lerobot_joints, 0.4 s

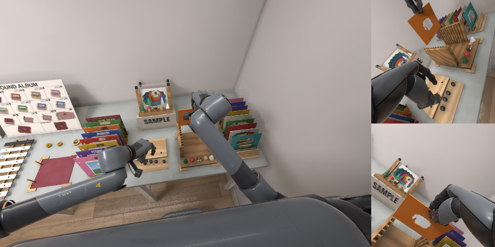R joints 3 13 -29 121 -11 -74 32, 538 -114 279, 22 3 -98, 98 4 22, 0, tips 16 42 123, 24 54 125, 6 54 124, -13 42 56. L joints 15 65 -66 126 8 -42 51, 406 122 138, 0 -1 -100, -82 57 0, 12, tips 17 -26 123, 25 -67 124, 6 -43 74, -13 -40 66. Torso joints 832. Base. Head -8 55. Camera 121 -10 776, 57 -8 -82, -14 -99 0
{"right_j1.pos": 3.5, "right_j2.pos": 13.1, "right_j3.pos": -29.3, "right_j4.pos": 121.4, "right_j5.pos": -11.4, "right_j6.pos": -74.5, "right_j7.pos": 32.3, "right_grip.pos": 0, "right_thumb_x.pos": 16.0, "right_thumb_y.pos": 42.4, "right_thumb_z.pos": 122.5, "right_index_x.pos": 24.1, "right_index_y.pos": 54.2, "right_index_z.pos": 124.6, "right_middle_x.pos": 5.6, "right_middle_y.pos": 54.2, "right_middle_z.pos": 124.0, "right_ring_x.pos": -13.5, "right_ring_y.pos": 41.9, "right_ring_z.pos": 56.4, "left_j1.pos": 15.1, "left_j2.pos": 64.9, "left_j3.pos": -66.4, "left_j4.pos": 126.2, "left_j5.pos": 8.4, "left_j6.pos": -42.0, "left_j7.pos": 51.0, "left_grip.pos": 13, "left_thumb_x.pos": 16.9, "left_thumb_y.pos": -26.1, "left_thumb_z.pos": 123.3, "left_index_x.pos": 25.3, "left_index_y.pos": -66.6, "left_index_z.pos": 124.3, "left_middle_x.pos": 5.6, "left_middle_y.pos": -43.4, "left_middle_z.pos": 74.5, "left_ring_x.pos": -13.1, "left_ring_y.pos": -40.2, "left_ring_z.pos": 66.3, "t1.pos": 832.3, "forward.pos": 0.0, "left.pos": 0.0, "turn_left.pos": 0.0, "pan.pos": -7.9, "tilt.pos": 55.0}

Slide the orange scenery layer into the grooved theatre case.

{"right_j1.pos": 3.4, "right_j2.pos": 13.2, "right_j3.pos": -29.9, "right_j4.pos": 120.9, "right_j5.pos": -13.2, "right_j6.pos": -74.5, "right_j7.pos": 32.8, "right_grip.pos": 0, "right_thumb_x.pos": 23.1, "right_thumb_y.pos": 77.6, "right_thumb_z.pos": 101.8, "right_index_x.pos": 22.1, "right_index_y.pos": 32.4, "right_index_z.pos": 113.7, "right_middle_x.pos": 5.6, "right_middle_y.pos": 35.6, "right_middle_z.pos": 113.2, "right_ring_x.pos": -13.3, "right_ring_y.pos": 42.0, "right_ring_z.pos": 56.3, "left_j1.pos": 15.1, "left_j2.pos": 64.9, "left_j3.pos": -66.4, "left_j4.pos": 126.2, "left_j5.pos": 8.4, "left_j6.pos": -42.0, "left_j7.pos": 51.0, "left_grip.pos": 13, "left_thumb_x.pos": 17.1, "left_thumb_y.pos": -26.2, "left_thumb_z.pos": 123.3, "left_index_x.pos": 25.3, "left_index_y.pos": -66.6, "left_index_z.pos": 124.3, "left_middle_x.pos": 5.6, "left_middle_y.pos": -43.4, "left_middle_z.pos": 74.6, "left_ring_x.pos": -13.3, "left_ring_y.pos": -40.0, "left_ring_z.pos": 65.6, "t1.pos": 832.3, "forward.pos": 0.2, "left.pos": 0.0, "turn_left.pos": 0.0, "pan.pos": -7.9, "tilt.pos": 55.0}
